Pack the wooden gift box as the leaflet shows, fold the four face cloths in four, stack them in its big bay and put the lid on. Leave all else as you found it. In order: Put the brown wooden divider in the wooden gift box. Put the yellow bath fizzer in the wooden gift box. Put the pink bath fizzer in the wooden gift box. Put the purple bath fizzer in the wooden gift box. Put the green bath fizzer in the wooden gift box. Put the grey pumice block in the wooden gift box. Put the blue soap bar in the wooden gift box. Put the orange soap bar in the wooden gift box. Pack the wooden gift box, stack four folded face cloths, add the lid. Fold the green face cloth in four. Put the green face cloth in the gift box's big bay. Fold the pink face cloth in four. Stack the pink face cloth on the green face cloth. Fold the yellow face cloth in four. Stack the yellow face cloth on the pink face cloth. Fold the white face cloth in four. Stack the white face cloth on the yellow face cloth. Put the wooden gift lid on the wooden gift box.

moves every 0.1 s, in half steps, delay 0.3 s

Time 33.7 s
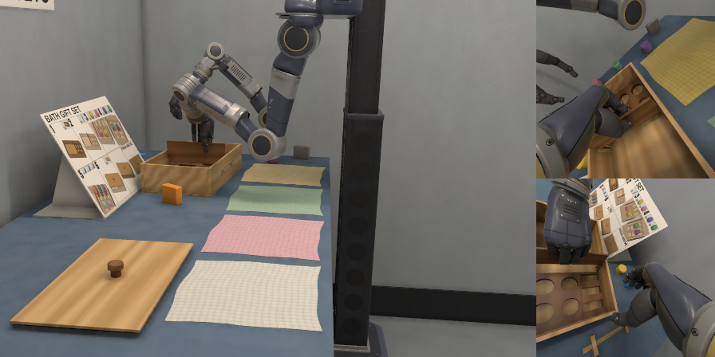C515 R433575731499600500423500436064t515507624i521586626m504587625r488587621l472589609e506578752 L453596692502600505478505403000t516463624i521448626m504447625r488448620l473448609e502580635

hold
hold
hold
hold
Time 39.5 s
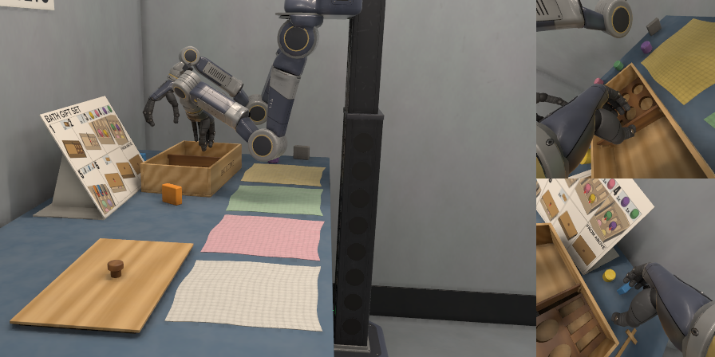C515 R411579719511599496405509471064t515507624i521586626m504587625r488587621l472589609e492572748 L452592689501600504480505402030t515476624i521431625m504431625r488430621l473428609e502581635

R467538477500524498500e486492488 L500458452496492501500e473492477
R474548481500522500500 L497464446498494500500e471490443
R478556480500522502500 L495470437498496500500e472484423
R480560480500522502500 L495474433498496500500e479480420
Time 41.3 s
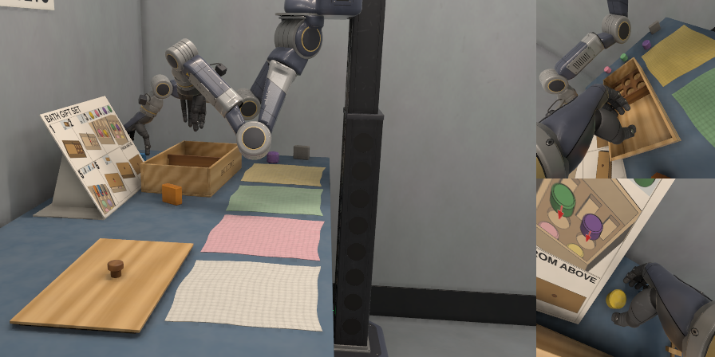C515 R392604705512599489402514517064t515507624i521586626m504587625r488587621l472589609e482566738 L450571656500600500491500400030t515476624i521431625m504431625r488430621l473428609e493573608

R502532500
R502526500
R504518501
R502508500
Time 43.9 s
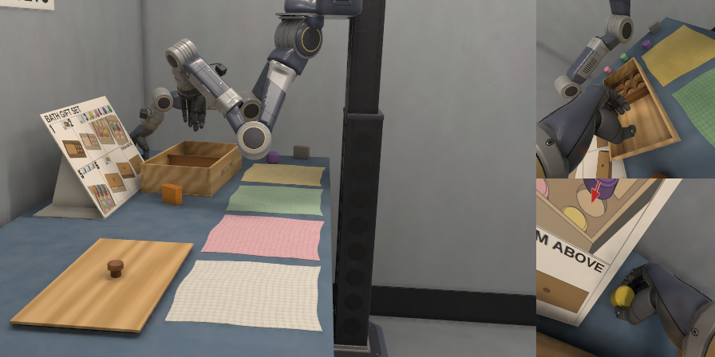C515 R392614705512599490402514517039t515520624i521574625m503574625r488569622l473571609e484568737 L450571656500600500491500400030t515476624i521431625m504431625r488430621l473428609e493573608

Rt501512498
R502496500
R502486500
R502472500
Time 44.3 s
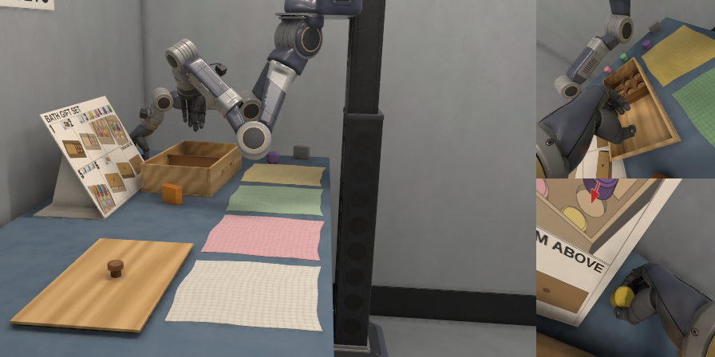C515 R392614705512599490402514517040t515519624i521573626m504574626r488567621l473569610e484567737 L450571656500600500491500400030t515476624i521431625m504431625r488430621l473428609e493573608

R502462500
R506448500t501513498
R511432499t501515497i500491498m500495498
R516424500t501517497m500494498
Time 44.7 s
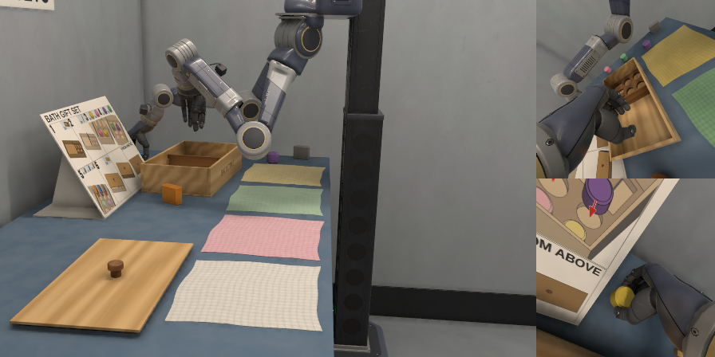C515 R392610705512599489402514517040t515519624i521573626m504574626r488567621l473569610e484567738 L450571656500600500491500400030t515476624i521431625m504431625r488430621l473428609e493573608

R523422500500498500500i500490498
R536438503500490500500
R555464510498480500500
R570484516499474498500
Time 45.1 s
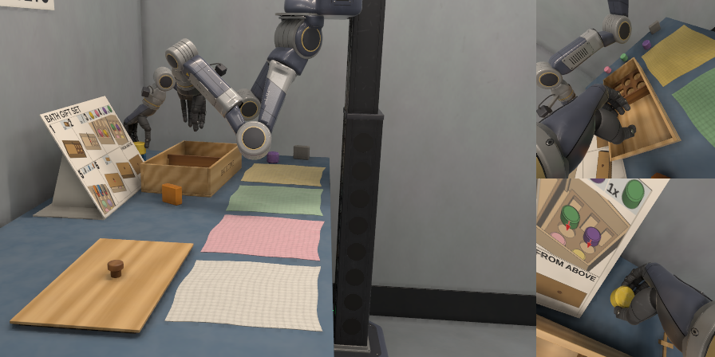C515 R395595705512599489402514517039t515519624i521573625m503574625r488567621l473569610e482566738 L450571656500600500491500400030t515476624i521431625m504431625r488430621l473428609e493573608

R578494518500470498500
R582500517500466500500
R582502517500466500500
R582500517500466498500
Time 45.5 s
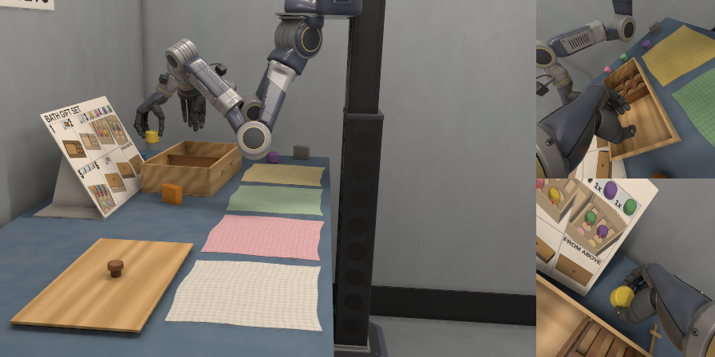C515 R407587707513599491401514502039t515519624i521573625m503574625r488567621l473569610e487570741 L450571656500600500491500400030t515476624i521431625m504431625r488430621l473428609e493573608

R580500516500466498500
R580502516500466498500
R582502517500466498500
R582500517500466500500
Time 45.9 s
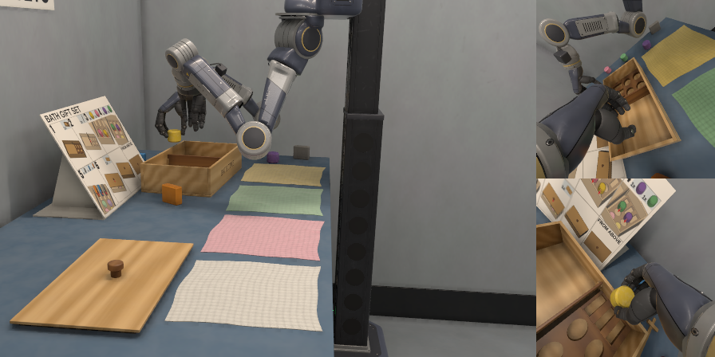C515 R425587711515599495404513477039t515519624i521573625m503574625r488567621l473569610e500577744 L450571656500600500491500400030t515476624i521431625m504431625r488430621l473428609e493573608

R582500517500466500500
R582500519500468498500
R582500519500468498500
R575506515500470498500
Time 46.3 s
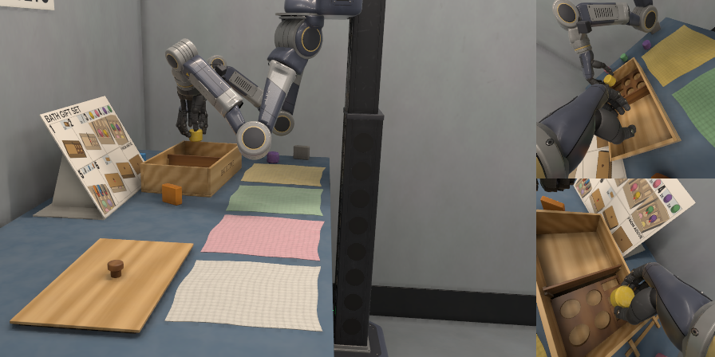C515 R443587715515599499413513453039t515519624i521573625m503574625r488567621l473569610e513581744 L450571656500600500491500400030t515476624i521431625m504431625r488430621l473428609e493573608

R562518510500476498500
R544532505499486498500
R529544501
R518544501
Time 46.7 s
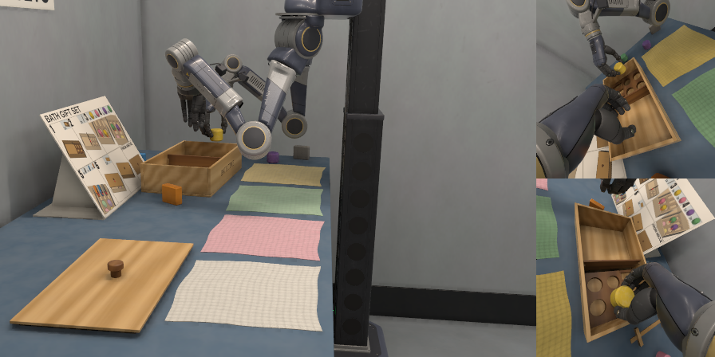C515 R459588719515599503426514434039t515519624i521573625m503574625r488567621l473569610e525583741 L450571656500600500491500400030t515476624i521431625m504431625r488430621l473428609e493573608

R513536499
R508522500502500500500
R504510499
hold
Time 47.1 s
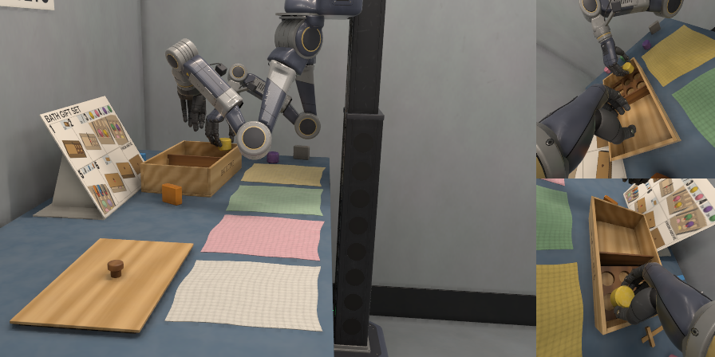C515 R465597719516599503429514431039t515519624i521573625m503574625r488567621l473569610e538583736 L450571656500600500491500400030t515476624i521431625m504431625r488430621l473428609e493573608

hold
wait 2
R501506502
R501512502
R501518502
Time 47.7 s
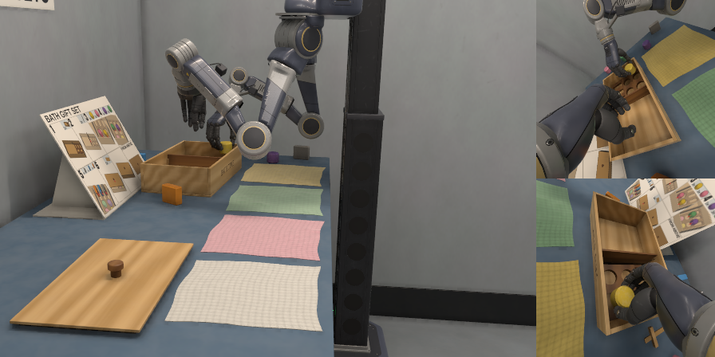C515 R466598719516599504429514431039t515519624i521573625m503574625r488567621l473569610e540582735 L450571656500600500491500400030t515476624i521431625m504431625r488430621l473428609e493573608

R501520504
R501522502498498501500
R502522500
R502522500500500500500
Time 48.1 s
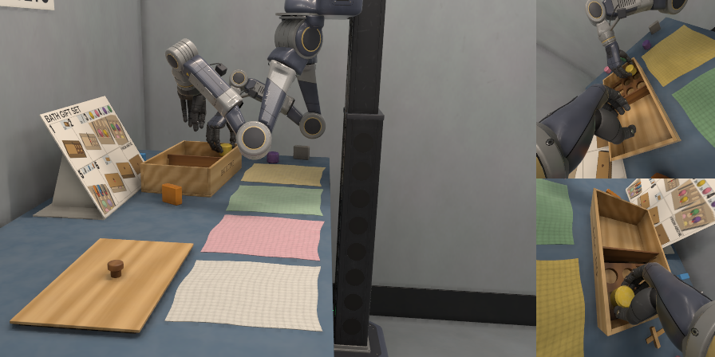C515 R466602720516599504429514431039t515519624i521573625m503574625r488567621l473569610e541582734 L450571656500600500491500400030t515476624i521431625m504431625r488430621l473428609e493573608

R502522500
R500518500
R502512500
R502506500
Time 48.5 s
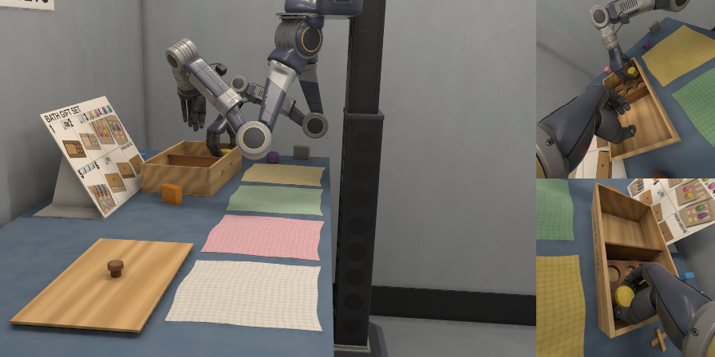C515 R466606720516599503429514431039t515519624i521573625m503574625r488567621l473569610e543582733 L450571656500600500491500400030t515476624i521431625m504431625r488430621l473428609e493573608

hold
hold
hold
hold
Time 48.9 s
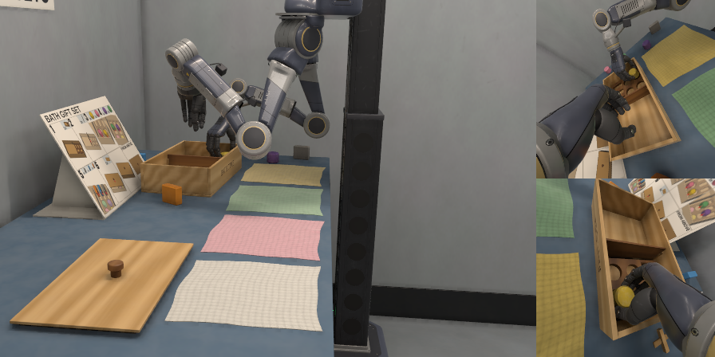C515 R466608720516599503429514431039t515519624i521573625m503574625r488567621l473569610e544582733 L450571656500600500491500400030t515476624i521431625m504431625r488430621l473428609e493573608

R500502500
R500506500
R502510500
R502512499
R502514499
R502514500
R502510500
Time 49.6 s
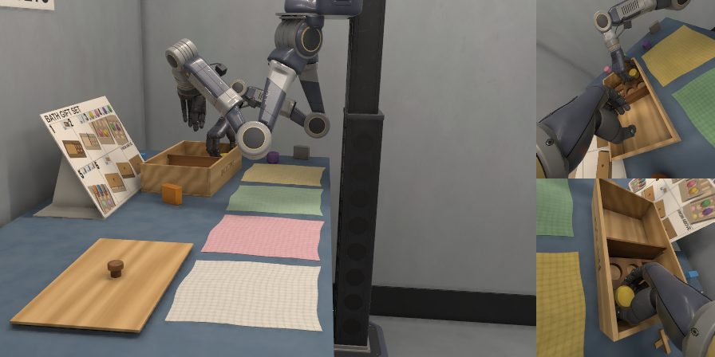C515 R466609720516599503429514431039t515519624i521573625m503574625r488567621l473569610e545582733 L450571656500600500491500400030t515476624i521431625m504431625r488430621l473428609e493573608

R500510502502502500500
hold
hold
R502500500
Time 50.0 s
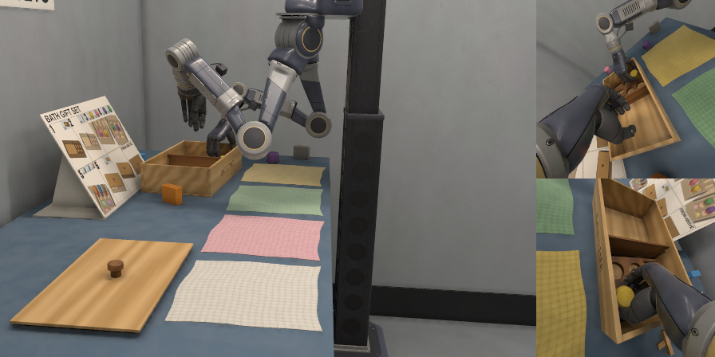C515 R466611720516599503429514431039t516519624i522573625m503573625r488567621l473569610e546581732 L450571656500600500491500400030t515476624i521431625m504431625r488430621l473428609e493573608

hold
hold
Rt500513498i499492499m501495499
Rt500504500i500497500m500498500
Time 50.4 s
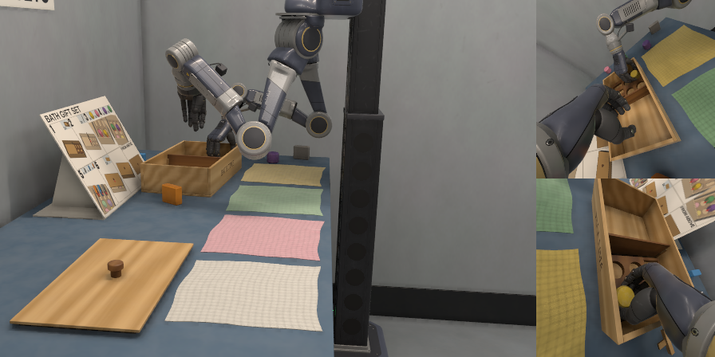C515 R466612720516599504429514431039t516519624i522573625m503573625r488567621l473569610e546581732 L450571656500600500491500400030t515476624i521431625m504431625r488430621l473428609e493573608

Rt500499500i500501500m500501500r500501500l500501500
Rt500498500i500502500m500502500r500503500l500503500
Rt500497500i500503500m500503500r500504500l500504500
Rt500496500i500504500m500504500r500505500l500505500
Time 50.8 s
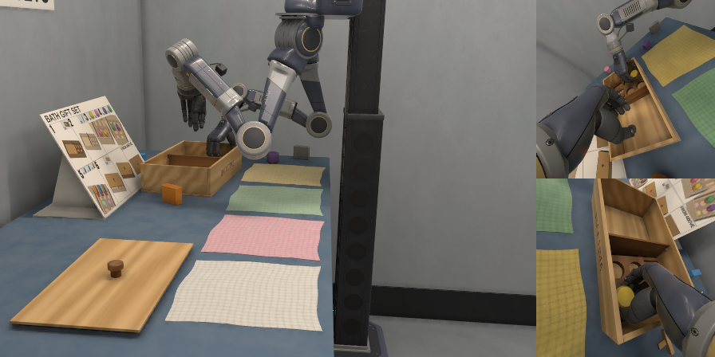C515 R466612720516599504429514431040t515518625i522574626m503574626r488567621l473569610e546581732 L450571656500600500491500400030t515476624i521431625m504431625r488430621l473428609e493573608

Rt500496500i500505500m500505500r500511500l500510500
Rl500509500
Rt500499500l499507500
hold
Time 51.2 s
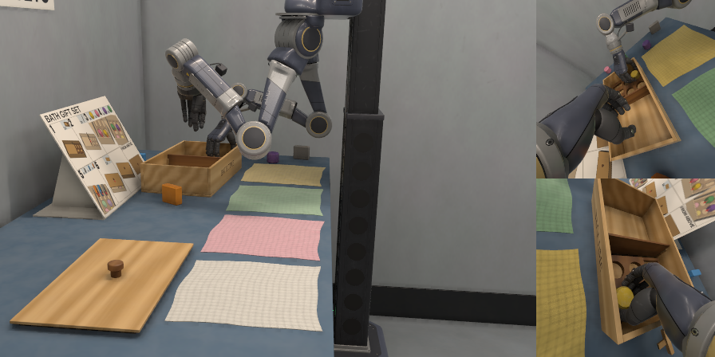C515 R466612720516599504429514431048t515515625i522578626m503578626r488572622l473574610e546581732 L450571656500600500491500400030t515476624i521431625m504431625r488430621l473428609e493573608

Rm501501500
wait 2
R502496500
R502488500
R500478498
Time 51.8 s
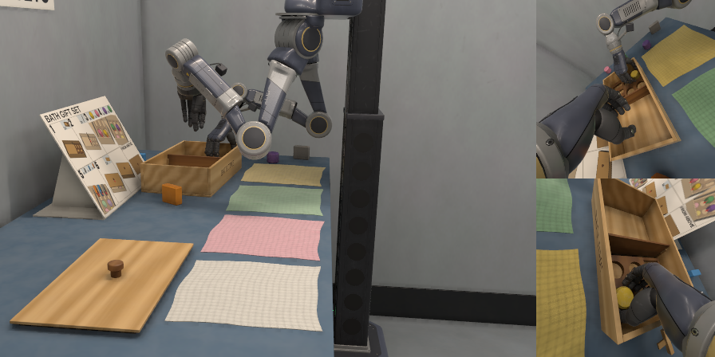C515 R466612720516599504429514431052t515513625i522580626m504580625r488581621l472583610e546581732 L450571656500600500491500400030t515476624i521431625m504431625r488430621l473428609e493573608

R502468499
R502454500
R500446500
R500442500
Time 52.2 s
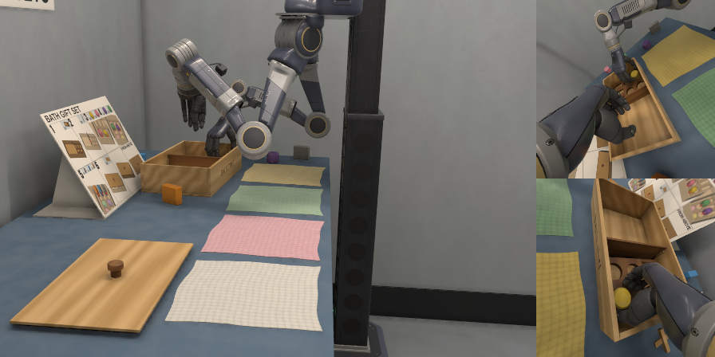C515 R466608720516599504429514431053t515513625i522580626m504581625r488581621l472583610e545581733 L450571656500600500491500400030t515476624i521431625m504431625r488430621l473428609e493573608

R499442506498500500500t500496500i499504500m500504500r500504500l500504500
R490456524496500499500t500494500i499506500m500506500r500506500l500506500
R478472544494500499500
R470488562492498498500
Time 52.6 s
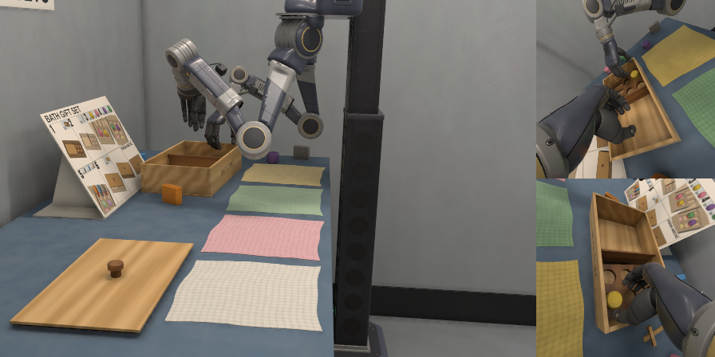C515 R466596720515599504429514431053t515513625i522580626m504581625r488581621l472583610e539583735 L450571656500600500491500400030t515476624i521431625m504431625r488430621l473428609e493573608

R462498577492498500500
R459502580492498500500
R459502580492500500500e452492543
R459502580491500502500
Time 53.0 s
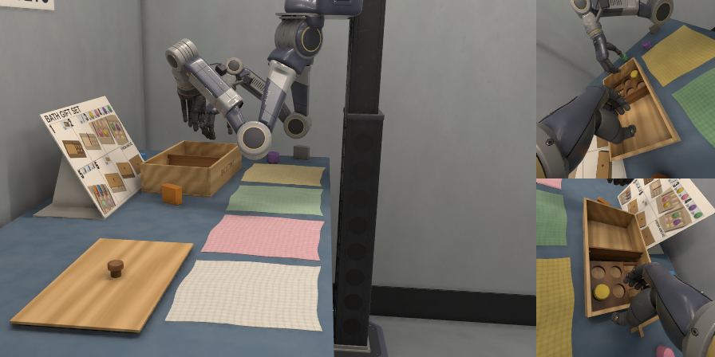C515 R460590731516599499429511430064t515507625i521586626m504586625r488586621l472589609e528583740 L450571656500600500491500400030t515476624i521431625m504431625r488430621l473428609e493573608

R461502581491498502500
R459502580492498500500
R459502580492500500500
R459500578492500500500
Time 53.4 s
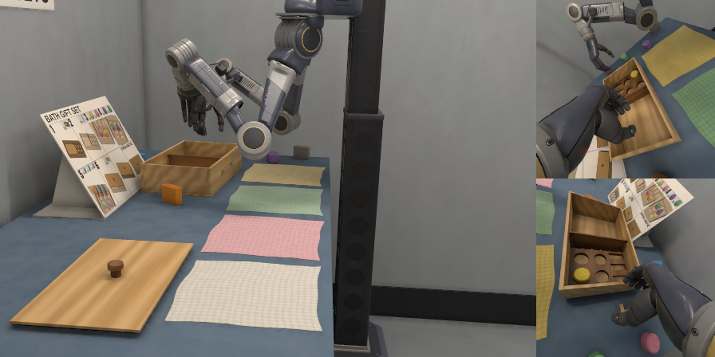C515 R450590748516598492430506429064t515507625i521586626m504586625r488587621l472589609e517581748 L450571656500600500491500400030t515476624i521431625m504431625r488430621l473428609e493573608

R461500579492500500500
R461502581491500502500
R462506575493500502500
R471518557496500501500
